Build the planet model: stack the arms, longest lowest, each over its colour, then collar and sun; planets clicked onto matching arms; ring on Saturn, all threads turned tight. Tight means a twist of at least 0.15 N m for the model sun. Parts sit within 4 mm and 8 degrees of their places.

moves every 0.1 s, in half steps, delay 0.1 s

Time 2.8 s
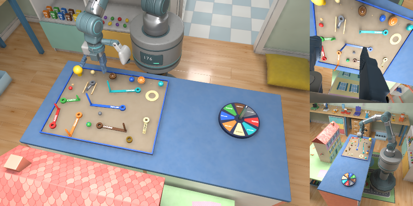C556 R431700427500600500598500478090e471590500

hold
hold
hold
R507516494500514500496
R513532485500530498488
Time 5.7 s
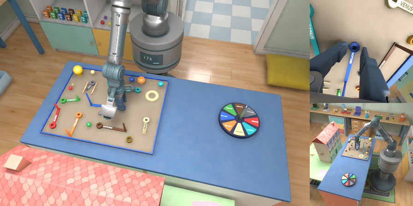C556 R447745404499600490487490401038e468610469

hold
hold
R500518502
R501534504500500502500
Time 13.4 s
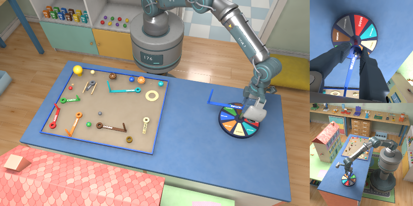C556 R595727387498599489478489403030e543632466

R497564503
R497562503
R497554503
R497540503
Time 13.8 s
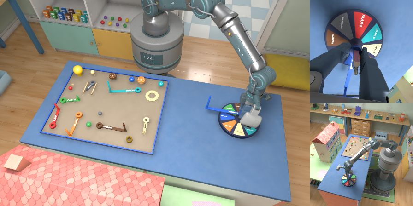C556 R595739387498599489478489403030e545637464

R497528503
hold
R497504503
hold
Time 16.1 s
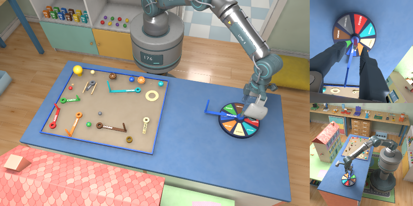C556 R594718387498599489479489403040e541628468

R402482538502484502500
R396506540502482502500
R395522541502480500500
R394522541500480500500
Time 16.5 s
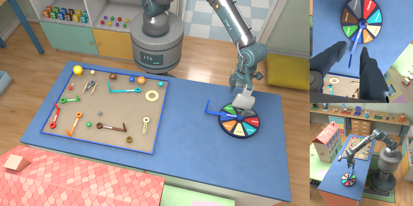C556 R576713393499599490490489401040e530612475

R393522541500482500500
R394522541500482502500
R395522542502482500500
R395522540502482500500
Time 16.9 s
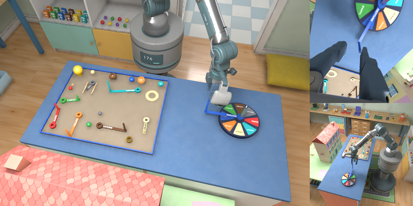C556 R554717401501599489504489401040e518602481

R396522541500482500500
R396524541500482502500
R394522542500482502500
R395524541502482502500
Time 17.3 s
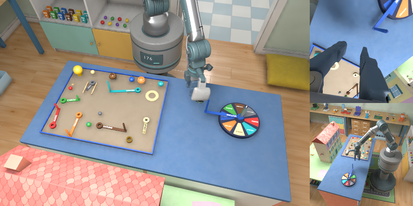C556 R533722410502599489517489402040e508597485

R395522540502482500500
R397524541502482500500
R396522542500482500500
R397524541499482502500
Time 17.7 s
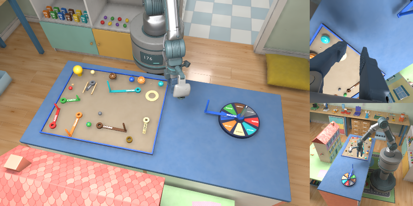C556 R511726417504599491530490405040e499593488

R396522540499482502500
R396524541501482503500
R396526540502482501500
R398530538502482501500
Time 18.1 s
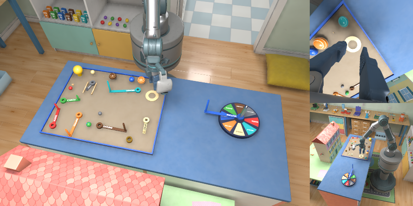C556 R490731426505599491542490410040e489592490

R412540535501484503500
R430550527499486502500
R458552518
R479544508
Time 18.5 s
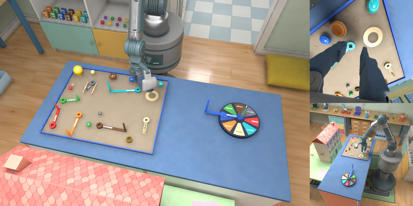C556 R471739432506599492552490415040e479594487

R495526504501498503500
hold
hold
hold
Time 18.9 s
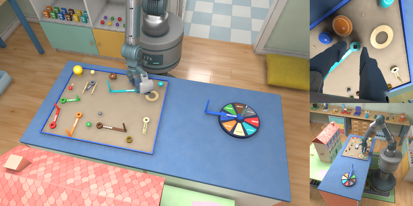C556 R469744434505600492554491416040e477597483

hold
hold
R503502499
hold
hold
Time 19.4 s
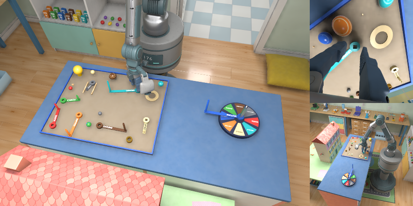C556 R469744433505600492554491416040e477597483

hold
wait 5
R501518503
R500534504
R500540504
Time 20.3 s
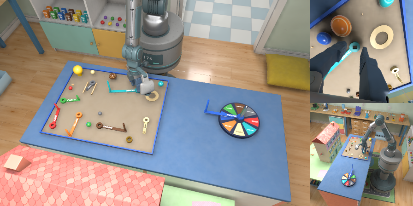C556 R469747434505600492554491416040e477598482

R500530504
R501516503
R501506503
hold
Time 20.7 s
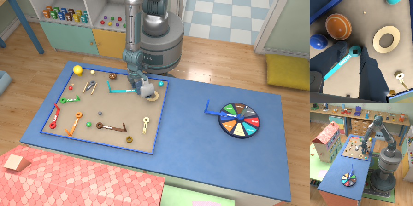C556 R469752434505600492554491416040e475601478

R499500502500500500483
hold
hold
R502502501
hold
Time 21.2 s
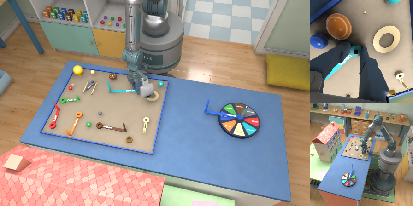C556 R469752434505600492554491416030e475601478

hold
hold
R501502503500500500490
hold
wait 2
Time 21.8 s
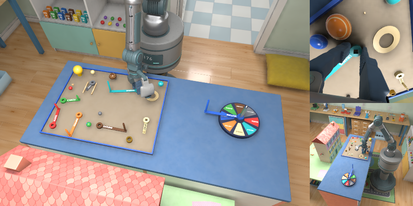C556 R469752434505600492554491416030e475601478

hold
R502476501
R507448500500498500500
R525422494500488500500
R545418488500478500500
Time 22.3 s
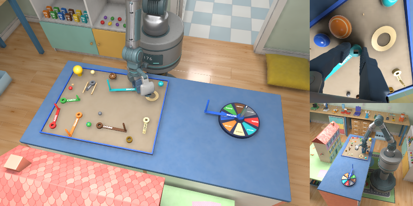C556 R469746434505600492554491416030e477598482

R572430478500466500500
R594452472500458500500
R607470469500452497500
R610476468500450497500
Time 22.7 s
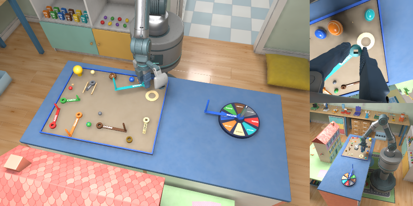C556 R483732430506600494571491430030e485592490

R609480468500448497500
R610480469499448498500
R609480469499450498500
R610480467499450498500
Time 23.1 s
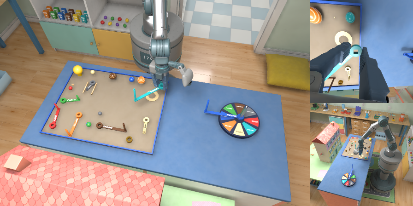C556 R505727423508600496591491460030e495593489

R609482467501448497500
R609482468501448498500
R610480468499450496500
R610480467500450496500
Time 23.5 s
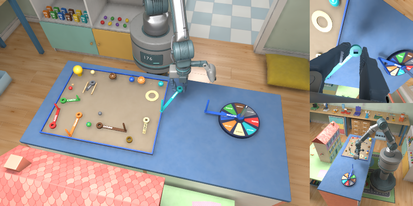C556 R528723416508600500600492495030e504596485

R609480467500450498500
R608480468500450498500
R608480469498450498500
R608480468499448498500
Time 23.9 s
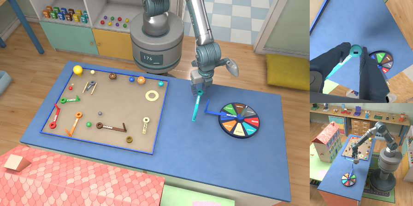C556 R550718409508600503595491531030e515602480

R608480468499448497500
R607480468501450498500
R606480469498450499500
R606482469498450499500
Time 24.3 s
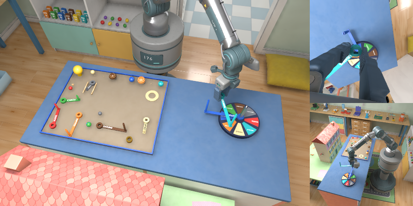C556 R573714402507600506577490563030e526611474

R600488470499454499500
R588500473500460497500
R561514482500472497500
R532524491499484498500
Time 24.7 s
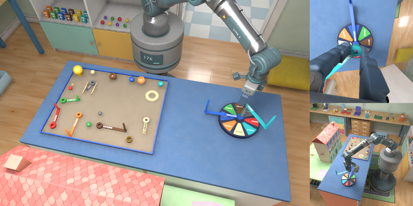C556 R594711396505600508552490585030e539626467

R512518497
R503508501499498498500
hold
hold
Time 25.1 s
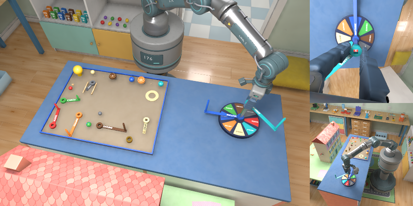C556 R598715394505600509546490588030e542632465

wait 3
R496498502
hold
hold
R497500504
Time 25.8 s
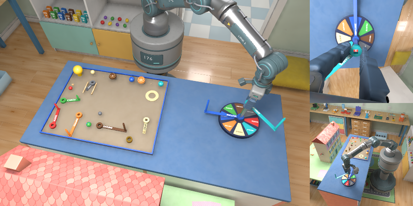C556 R598715394505600509546490588030e541632465

hold
hold
R499512503
R499522503500498500500
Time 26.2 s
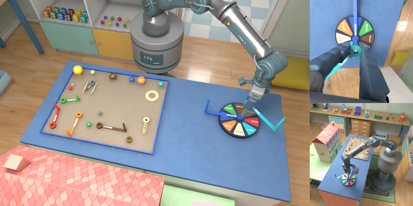C556 R598715394505600509546490588030e541632465

R499528503
R499524503
R498524501
R498524501
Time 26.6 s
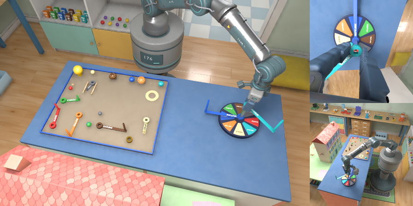C556 R598720395504599509545490589030e542633464

R498524501
R499526503
R499536503
R499548503
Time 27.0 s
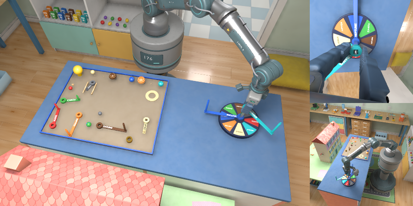C556 R598725394505599509545490589030e542635464

R498558501
R498562501
R498564501
R499556503
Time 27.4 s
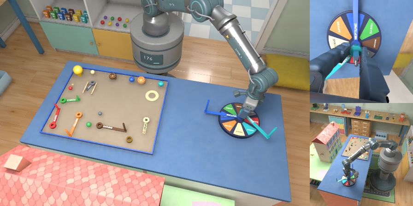C556 R598736394504599509545490589030e544640462

R499542503
R499526503
R498512501
hold
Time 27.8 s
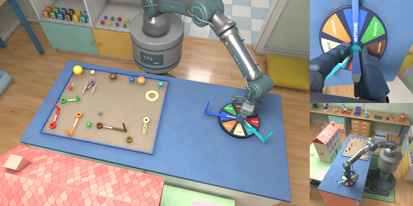C556 R598745394505599509545490589030e545644460

hold
R499502503500500500510
hold
hold
hold
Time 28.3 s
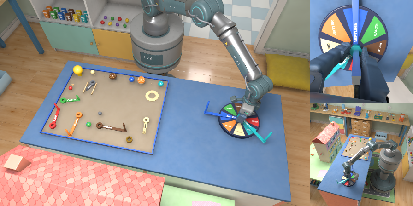C556 R598745394505599509545490589030e545644460

hold
hold
R498498501
R500494504
R501492506
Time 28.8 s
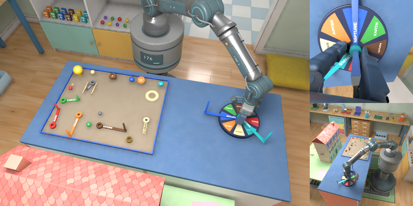C556 R598745395505599509545490589040e545644460

hold
hold
hold
R498474501
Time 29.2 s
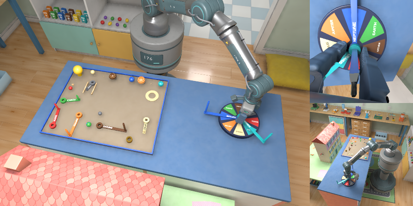C556 R598744395505599509545490589040e545643461

R499442503
R499410503
R497396504
R488386502
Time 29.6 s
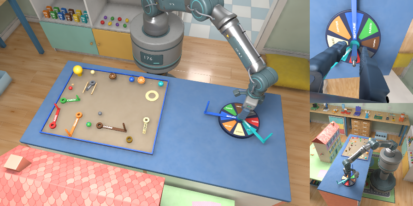C556 R598732395505600509545490589040e544638463

R473390501
R441418500500498500500
R409450499500496500500
R388484498500494500500
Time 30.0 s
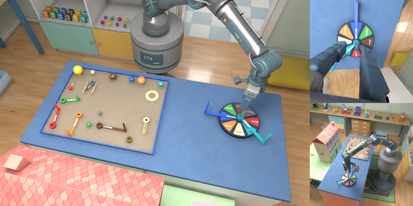C556 R590712395505600508544490589040e538627466

R384502497
R383516498501496502500
R381514498501496502500
R381514497500494500500
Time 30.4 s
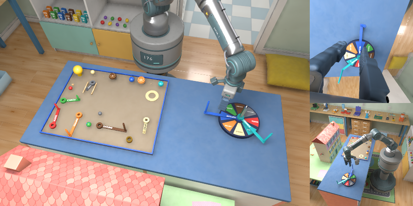C556 R567713394505600509541490591040e526617468

R379514497500494500500
R380516498
R382514496499496503500
R383514497499494503500
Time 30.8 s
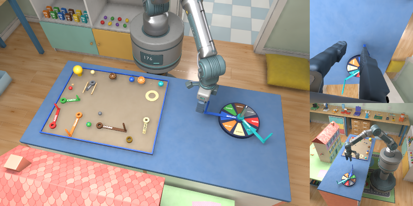C556 R542716393505599509538490592040e514611469

R381514497
R380516498500496500500
R382516496500494500500
R383514497
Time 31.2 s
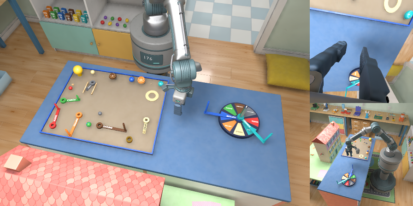C556 R518718392505599509534490593040e503609468

R383514498499496503500
R382516497499496503500
R382516497501494502500
R382516495501494502500
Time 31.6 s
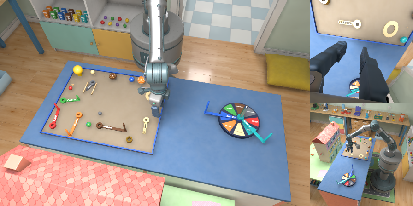C556 R493721391504600509531490595040e492609467

R382514496
R383514497499496503500
R384516498498494501500
R384516497
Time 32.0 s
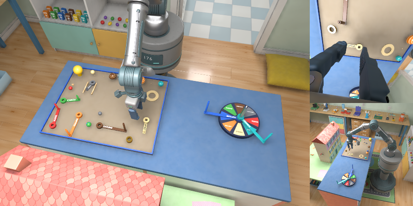C556 R469724389503600509527490596040e481612465

R382516496501496502500
R382516495501496502500
R384518496499494502500
R387524496499494502500
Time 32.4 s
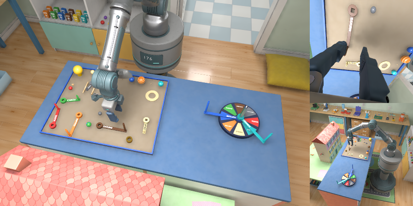C556 R445728388503599510524490597040e469617462

R393534495
R415558497500498500500
R440572498498498500500
R469570499499498502500
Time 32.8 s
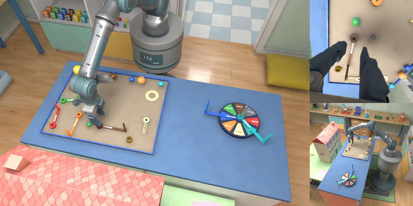C556 R425736388503599510521490597040e457627459

R490550500
R500526502
R500510502
hold
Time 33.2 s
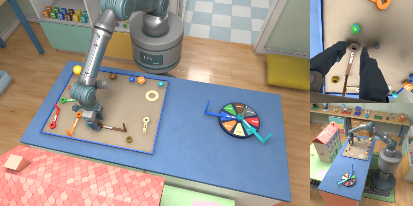C556 R422745387502600509521491597040e454633456

hold
R502500501
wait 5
R502502501
hold
hold
R502500501
hold
R502502501
R500518500
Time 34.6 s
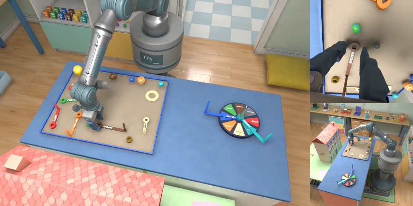C556 R422745387502600509521491597040e454633456

R501532498
R501536498
R501528498
R500516500
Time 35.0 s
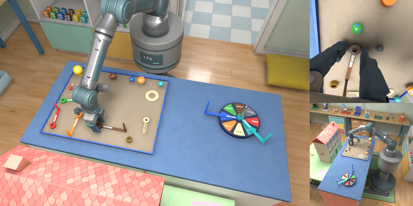C556 R422751387502600509521491597040e454636455

R500506500
hold
R500502502500500500483
hold
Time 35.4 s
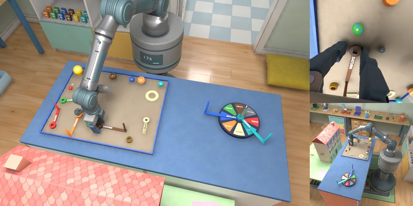C556 R422752386502600509521491597039e454637454

hold
hold
hold
hold
R517482502500496500490
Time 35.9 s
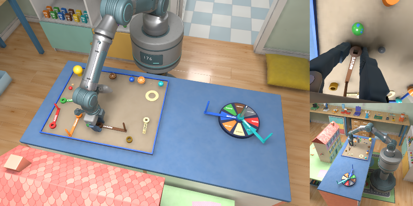C556 R422752387502600509521491597030e454637454

R535464502500490500500
R566454503500482500500
R589460505500478500500
R604466505500474500500
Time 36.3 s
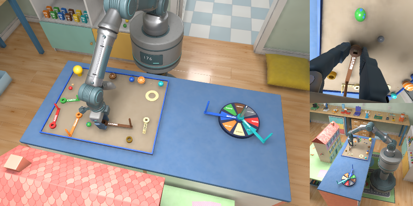C556 R431746387501600509512491599030e458632456

R609468505500472500500
R611472506502470498500
R610472506502470498500
R610474506500472498500
